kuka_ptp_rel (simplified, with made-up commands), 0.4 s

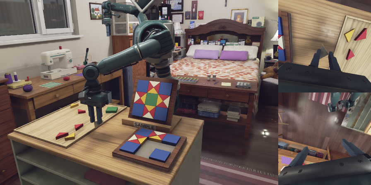R joints -8 122 32 111 -52 97 -145, 343 -330 380, 0 0 -100, 0 100 0, 110. L joints 41 94 -60 90 -87 70 54, 337 580 76, 0 0 -100, 85 -52 0, 27. Torso joints 458. Base. Camera 181 1415 461, -3 -95 -31, -100 4 -3

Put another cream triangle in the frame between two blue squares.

R: PTP_REL {A1 0.00, A2 -0.07, A3 -0.05, A4 0.13, A5 -0.07, A6 -0.07, A7 0.06}
L: PTP_REL {A1 3.05, A2 12.47, A3 -14.82, A4 1.54, A5 9.72, A6 -10.13, A7 -12.94}
L: GRIP(21.0)
